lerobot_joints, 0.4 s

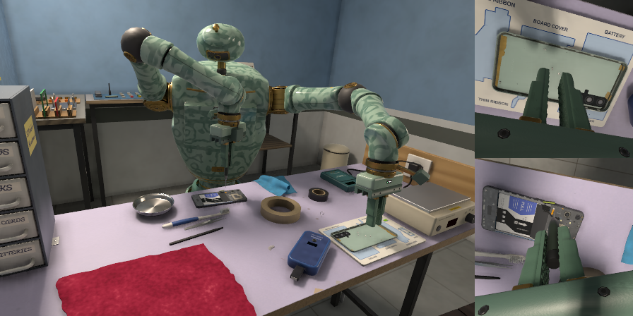R joints 146 5 -117 104 -78 75 16, 463 15 107, 1 -1 -100, -71 70 -1, 11. L joints 124 37 -121 58 -96 86 14, 704 367 53, 11 3 -99, 40 -92 2, 12. Torso joints 139. Base. Camera 1282 -34 419, -94 9 -34, 8 100 5
{"right_j1.pos": 145.9, "right_j2.pos": 4.9, "right_j3.pos": -116.6, "right_j4.pos": 103.7, "right_j5.pos": -77.9, "right_j6.pos": 75.3, "right_j7.pos": 15.6, "right_grip.pos": 10, "left_j1.pos": 124.5, "left_j2.pos": 37.0, "left_j3.pos": -121.2, "left_j4.pos": 57.7, "left_j5.pos": -96.2, "left_j6.pos": 86.4, "left_j7.pos": 14.4, "left_grip.pos": 11, "t1.pos": 138.6, "forward.pos": 0.0, "left.pos": 0.0, "turn_left.pos": 0.0}

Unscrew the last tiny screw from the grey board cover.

{"right_j1.pos": 148.6, "right_j2.pos": 3.1, "right_j3.pos": -120.1, "right_j4.pos": 103.6, "right_j5.pos": -72.7, "right_j6.pos": 71.5, "right_j7.pos": 66.2, "right_grip.pos": 0, "left_j1.pos": 124.2, "left_j2.pos": 36.9, "left_j3.pos": -121.1, "left_j4.pos": 57.4, "left_j5.pos": -96.2, "left_j6.pos": 86.3, "left_j7.pos": 14.3, "left_grip.pos": 11, "t1.pos": 139.9, "forward.pos": 0.0, "left.pos": -0.1, "turn_left.pos": 0.0}
